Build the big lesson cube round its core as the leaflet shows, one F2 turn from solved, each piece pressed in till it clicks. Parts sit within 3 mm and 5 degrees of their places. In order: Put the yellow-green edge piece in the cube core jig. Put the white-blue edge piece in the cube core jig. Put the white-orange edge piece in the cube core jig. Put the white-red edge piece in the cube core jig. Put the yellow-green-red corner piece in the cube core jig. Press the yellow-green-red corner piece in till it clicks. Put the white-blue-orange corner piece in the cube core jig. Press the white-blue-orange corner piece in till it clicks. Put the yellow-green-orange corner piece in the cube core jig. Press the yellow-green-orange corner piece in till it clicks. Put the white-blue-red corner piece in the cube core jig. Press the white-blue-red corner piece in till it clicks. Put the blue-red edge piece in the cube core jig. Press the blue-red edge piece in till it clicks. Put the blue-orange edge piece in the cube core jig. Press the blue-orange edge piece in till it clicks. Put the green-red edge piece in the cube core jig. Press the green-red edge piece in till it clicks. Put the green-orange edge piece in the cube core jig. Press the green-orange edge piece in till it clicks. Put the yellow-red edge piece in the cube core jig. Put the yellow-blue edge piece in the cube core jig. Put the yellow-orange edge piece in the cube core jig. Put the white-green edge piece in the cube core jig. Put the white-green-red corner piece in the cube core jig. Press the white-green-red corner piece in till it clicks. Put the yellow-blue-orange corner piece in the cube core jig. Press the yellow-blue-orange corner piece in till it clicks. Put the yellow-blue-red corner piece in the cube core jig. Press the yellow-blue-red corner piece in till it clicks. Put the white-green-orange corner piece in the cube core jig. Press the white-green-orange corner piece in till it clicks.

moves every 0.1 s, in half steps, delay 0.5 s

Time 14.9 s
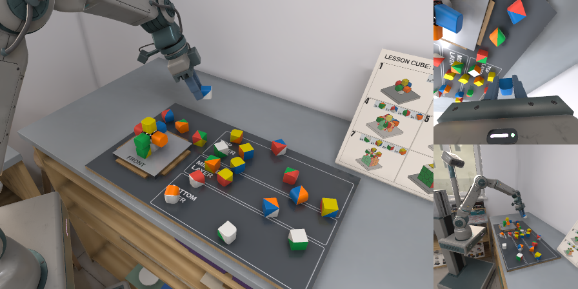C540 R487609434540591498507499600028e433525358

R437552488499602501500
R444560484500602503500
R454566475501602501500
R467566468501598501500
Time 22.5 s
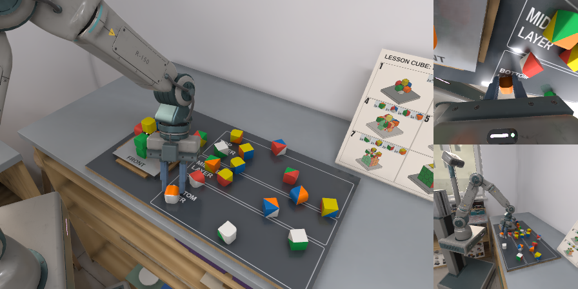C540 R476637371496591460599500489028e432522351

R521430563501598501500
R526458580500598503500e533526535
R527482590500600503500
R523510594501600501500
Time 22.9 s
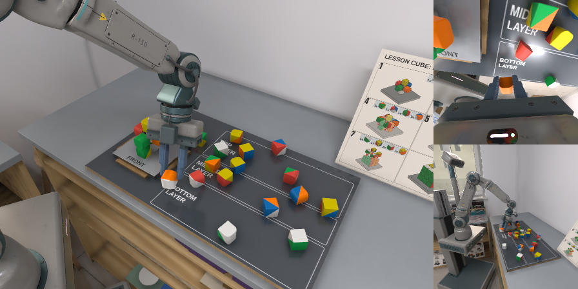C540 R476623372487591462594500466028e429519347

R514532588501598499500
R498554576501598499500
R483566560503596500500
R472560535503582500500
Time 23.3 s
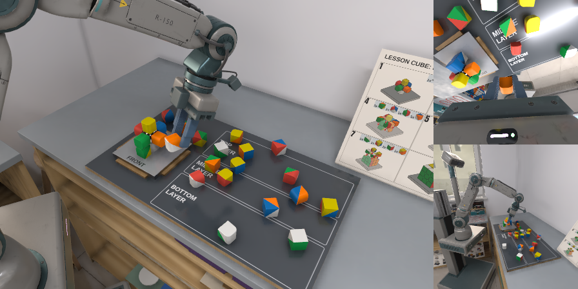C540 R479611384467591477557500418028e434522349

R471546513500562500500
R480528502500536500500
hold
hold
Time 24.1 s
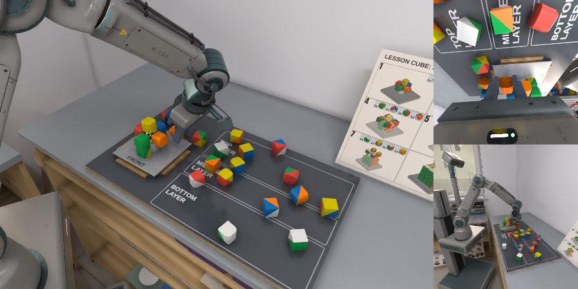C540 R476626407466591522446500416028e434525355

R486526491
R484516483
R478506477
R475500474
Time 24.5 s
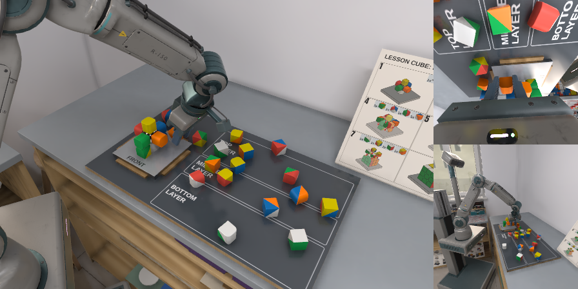C540 R475629407466591522445500416028e434525355

R475500477
R478500488
R482500501
R486500508
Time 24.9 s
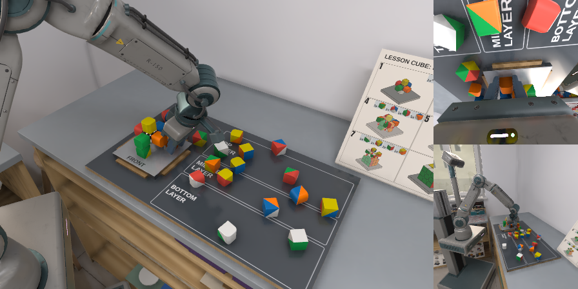C540 R472633404466591522445500416028e434525355

R483500511
hold
hold
R494500503
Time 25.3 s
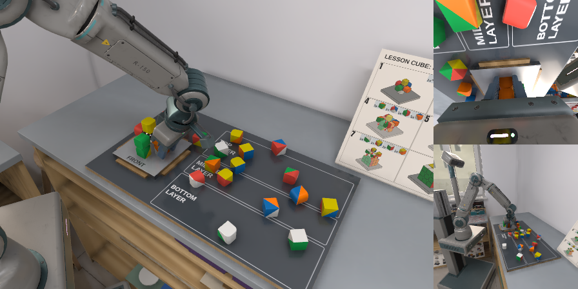C540 R467633400466591522445500416028e431522351

R503498497
R504498496
hold
R503498497
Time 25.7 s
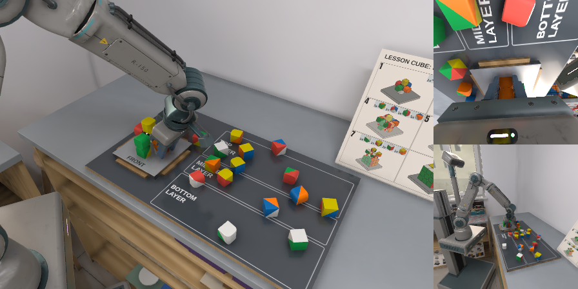C540 R467633400467592522445500417028e430521351

R503498497
R504498496500500500510
hold
hold
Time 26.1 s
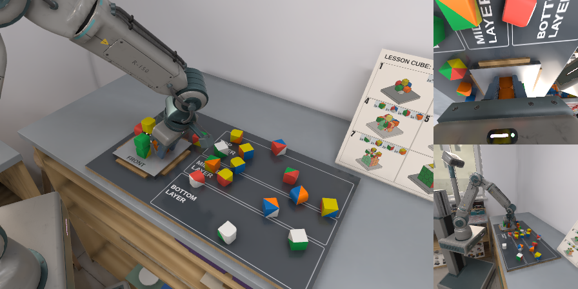C540 R467633401466591522445500416028e431522351

hold
hold
R499500501
hold
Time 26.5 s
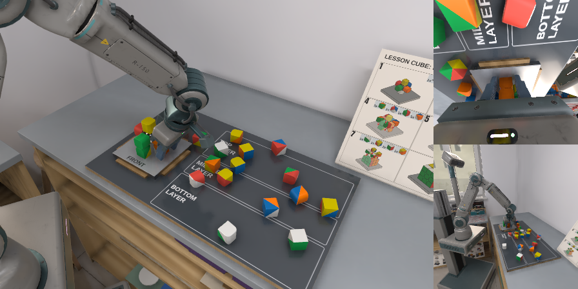C540 R467633400466592522445500417038e431522351

hold
hold
R512482492500494500500
R526466481500482500500
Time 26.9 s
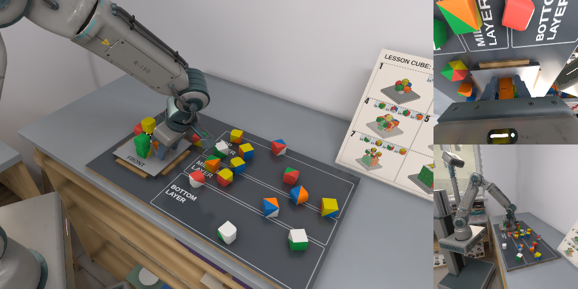C540 R468633400466591522445500417038e431522351

R542452466500454500500
R554452455500428500500
R564462448499416501500e538522517
R565480447499412501500
R561502451497412500500
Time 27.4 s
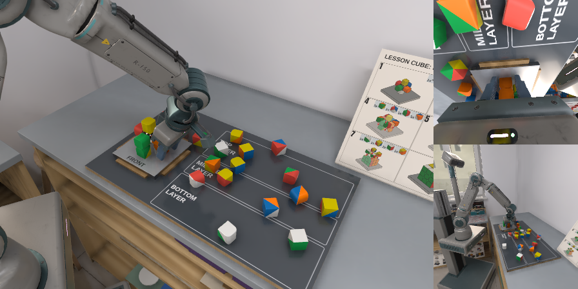C540 R467633400466591522445500416038e431522351

R554520458499414499500
R536530471499428499500
R519528485500448500500
R507518493500472500500
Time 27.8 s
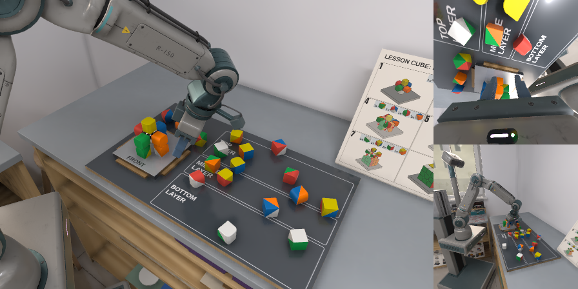C540 R479622391460591505489501401038e436524351

hold
hold
hold
R500512503
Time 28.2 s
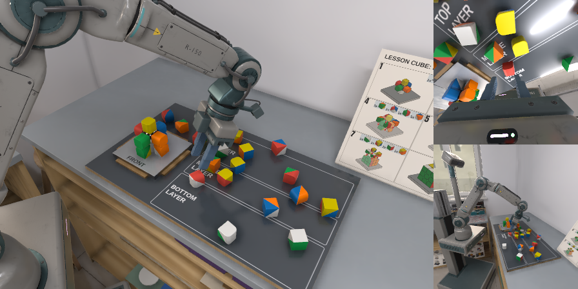C540 R490624383463591483542500409038e444529355

R500526503
R500538503
R500542500
R500532500
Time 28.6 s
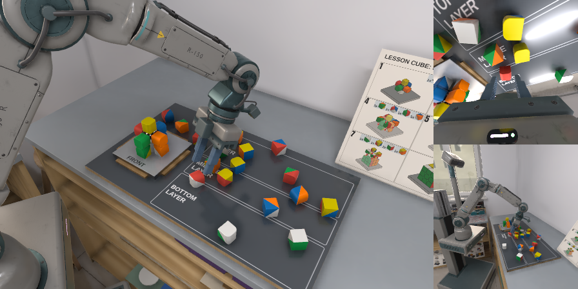C540 R491628381467591477558500418038e445530356

R500518500
R500506500
hold
R501500499500500500461
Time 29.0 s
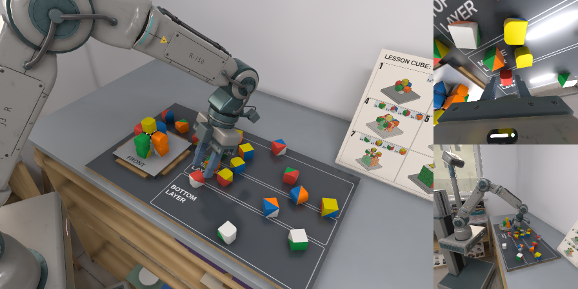C540 R491632382467591477558500418038e446532357

hold
R500500500
hold
hold
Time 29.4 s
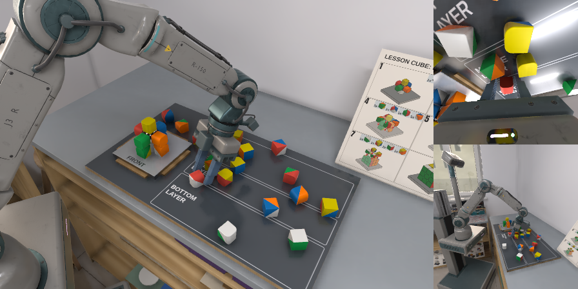C540 R491637382467591477558500418038e448534358

hold
R500466500500494500500
R497432503500484500500
R484404521500460500500
R469398543497434500500
R451406568497422500500
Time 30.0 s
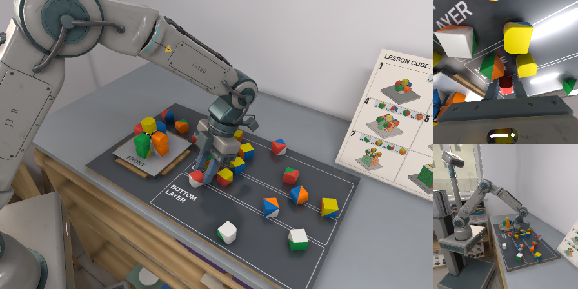C540 R491637382467591477558500418028e448534358

R438426583499422501500
R431450596500424500500
R425466601500426500500
R419482604500426500500
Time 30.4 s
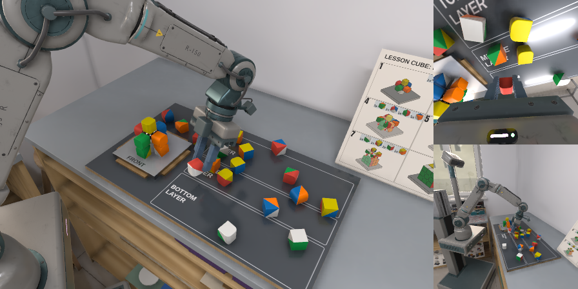C540 R490625383470592473569501427028e443529356

R418496602500424500500
R416516598500422500500
R418536588500420500500
R430560557501420499500
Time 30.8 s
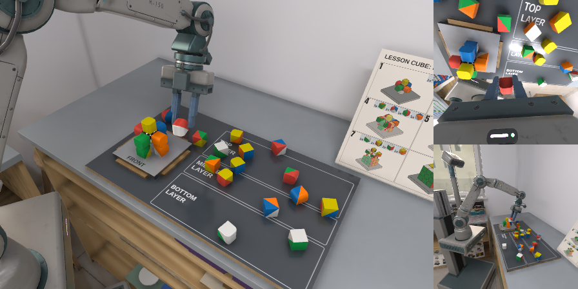C540 R478609400490591461597500476028e432525358

R448576521501424499500
R475574485501436501500e479486484
R495562469501452501500
R502536473500474500500
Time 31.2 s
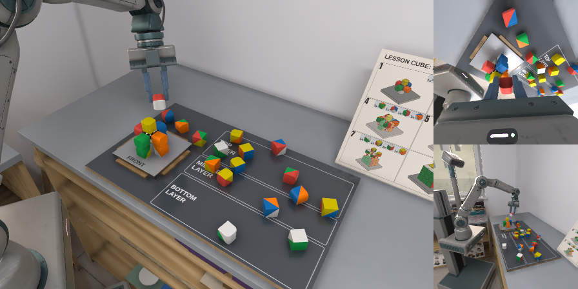C540 R461607421513591461595500532028e424527365

R503512489500492500500
hold
hold
R502516490500500500500
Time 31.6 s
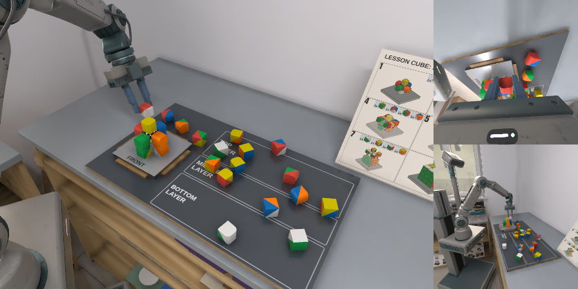C540 R450622428531591473564500576028e419526367

R505532482500498500500
R503534480
R498526483
R491516478
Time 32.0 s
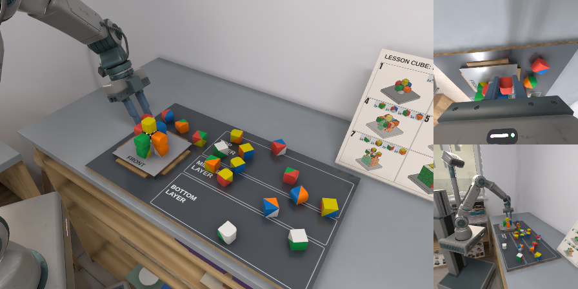C540 R450626424534591478555500584028e418525364

R487506471
R485500467
R488500467
R496500476
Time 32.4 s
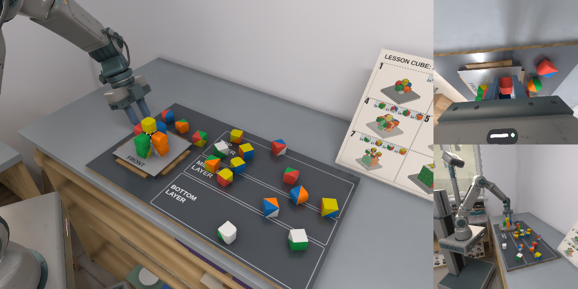C540 R451632421534591478554500584028e419525365

R506500483
R514500489
R516500488
R517500489
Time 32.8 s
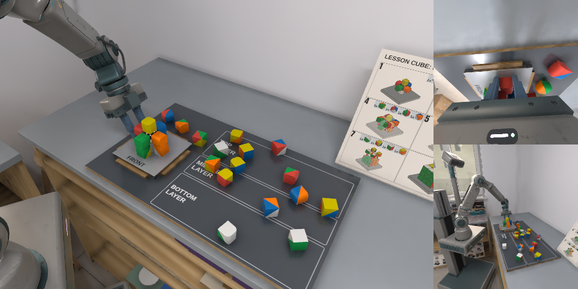C540 R448634416534591478554500584028e418523362

R513500490
R504500496
R496498501
R494498503
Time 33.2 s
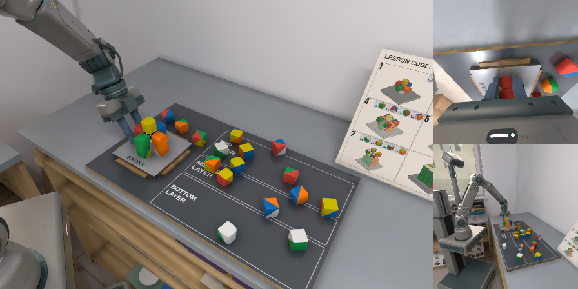C540 R448634413534592479554500584028e417522360

hold
R494498503
hold
R494498503500502500510
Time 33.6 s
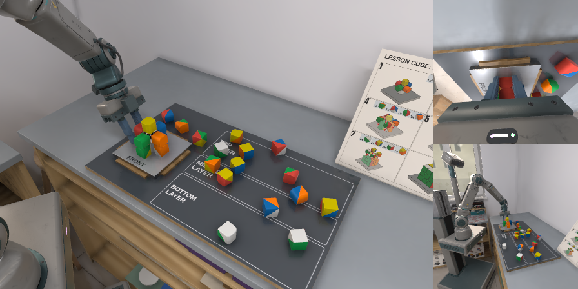C540 R448634413534592479554500584028e417522359

hold
R497498503500500500500
R500500500
R501500499
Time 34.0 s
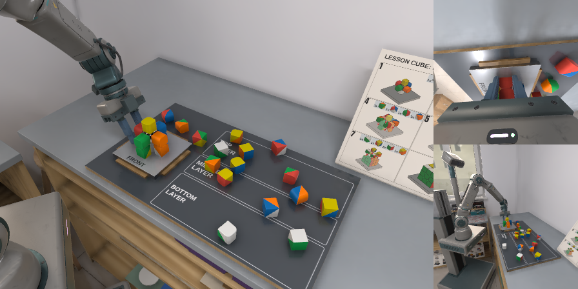C540 R448634413534591478554500584028e417522360

R503500497
hold
hold
hold
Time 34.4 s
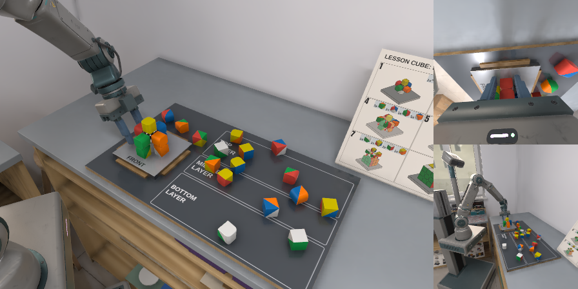C540 R447633413534591478554500584038e417522360

R483474511
R468448525503500503500
R468426536505498509500
R489422538508496514500
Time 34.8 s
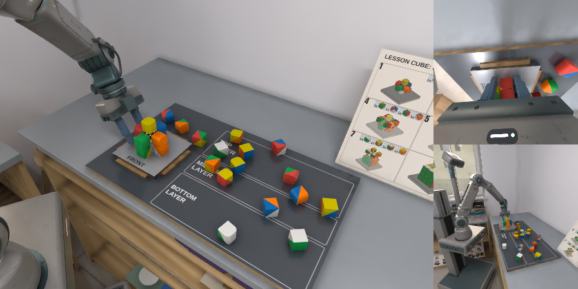C540 R447633413534591478554500584038e417522360

R537432528512494519500
R583454512512492522500
R619480498512492522500
R629502491511492520500
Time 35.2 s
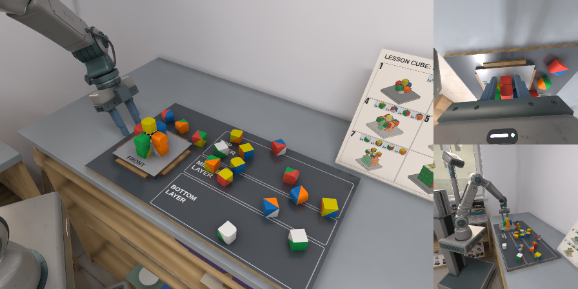C540 R444628416534592479554500584038e415521358

R629522486512494519500
R621536482512494519500
R591548486511494517500
R557552490508494514500
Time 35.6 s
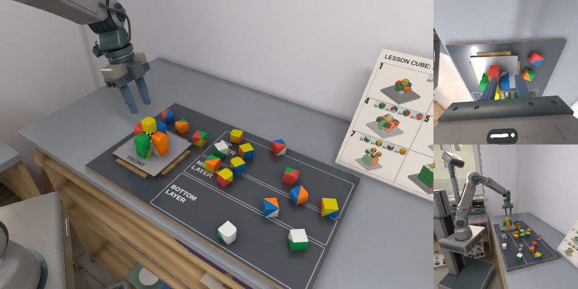C540 R453614421520597488550500587038e418519352

R524534496505496509500
R507512499
hold
hold
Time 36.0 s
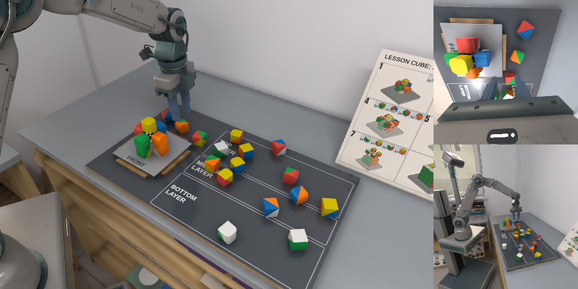C540 R479619419506600497546500589038e433523352

R498522504
R497540506
R498544504
R500532500
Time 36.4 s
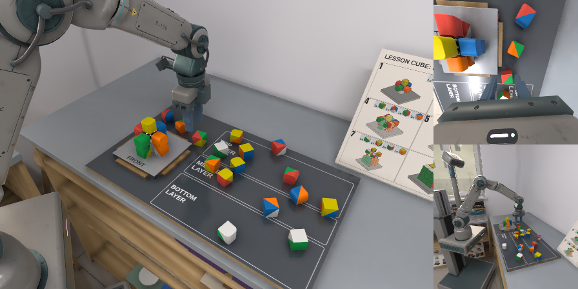C540 R484625418500600500543500590038e441527352

R500520500
R500514500
hold
hold
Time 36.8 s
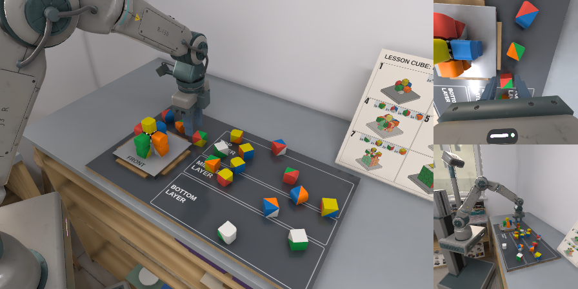C540 R484630419500600500543500590038e442528354

R500500500500500500461
hold
hold
hold
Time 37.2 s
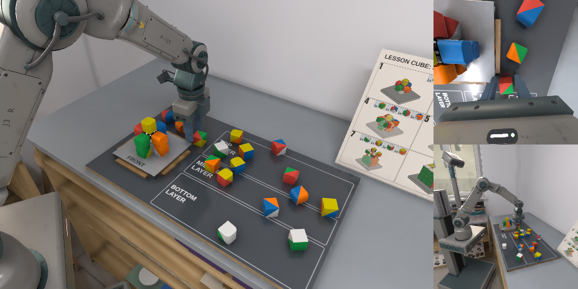C540 R484635419500600500543500590038e443530355

hold
hold
R500470500500506500500
R500436497500518500500
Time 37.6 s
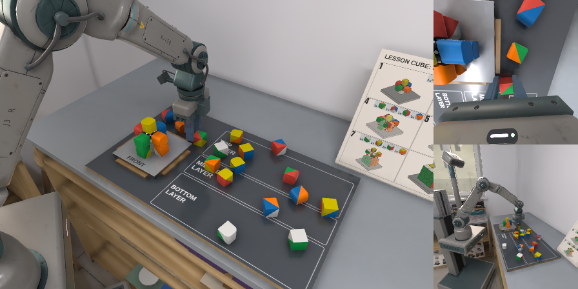C540 R484635419500600500543500590028e444530355

R499408493500550500500
R496400487500582500500
R494400476501598501500
R490408463501602501500
R487422449500602503500
R482436440499602501500
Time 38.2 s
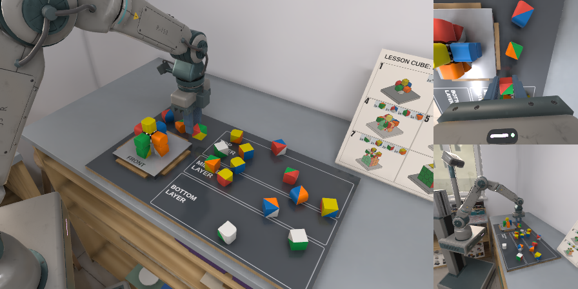C540 R484628419500600500549500587028e441528354

R479452431499602501500
R477468426501602501500
R474488423501602501500
R471504426500602503500
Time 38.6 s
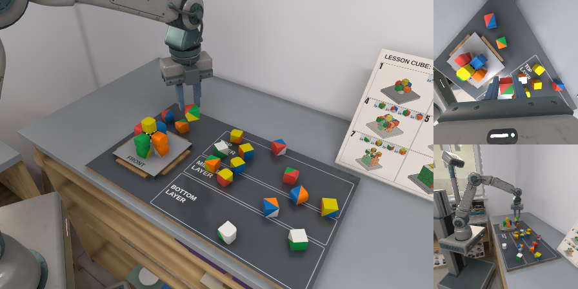C540 R482606412500600501596499530028e431520348

R471522434499600501500
R471538443499600501500
R470554459500602500500
R471564481501602501500
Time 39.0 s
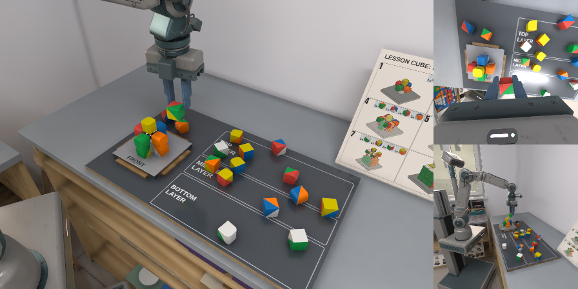C540 R479597400500600500594500465028e420514337

R473572506501602501500
R477574525500598500500
R483564535500584500500
R489548535501564501500
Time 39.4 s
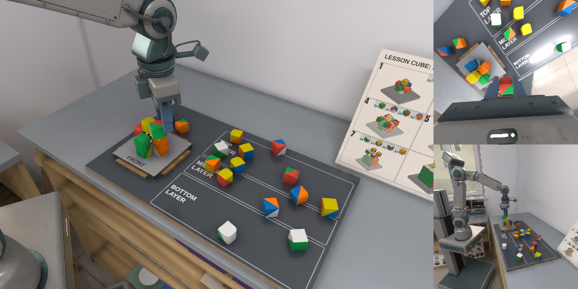C540 R472602384500600500536500407028e412511329

R495526521503536500500
hold
R500500500500502500500
hold
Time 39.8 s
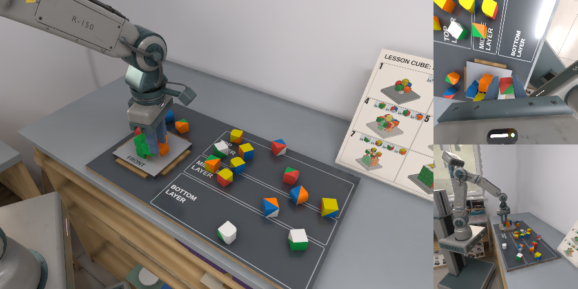C540 R466618386500600499465500406028e414512331

R500500500
R500502500
R498516507500498500500
R498532513
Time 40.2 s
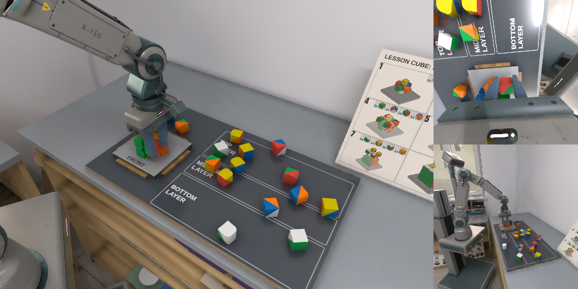C540 R465623390500600500445500417028e416513336

R498536513500498500500
R500530511
R500520508
R498514504500500500510e500502514
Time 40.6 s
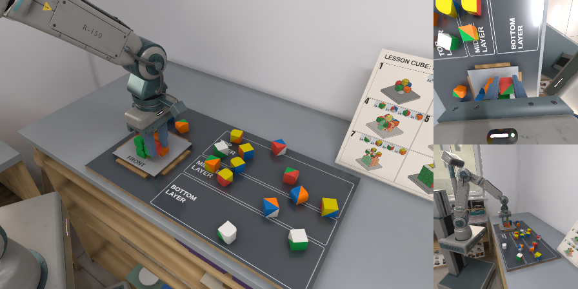C540 R465623390500600500445500417028e417513336

hold
R500502503
hold
hold
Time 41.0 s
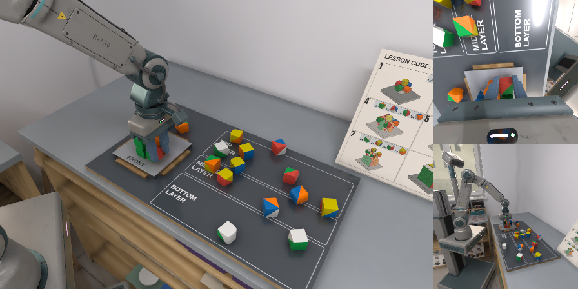C540 R465630393500600500446500416028e420515341

hold
R504500493
R509500483
R498500472
R483500467
R477498481
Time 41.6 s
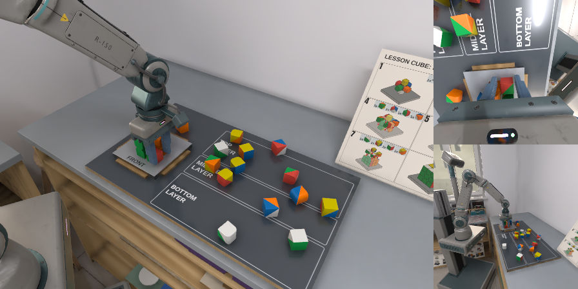C540 R465631393500600500445500416038e420516343

R482498501
R487500510
R490500507
R497498500
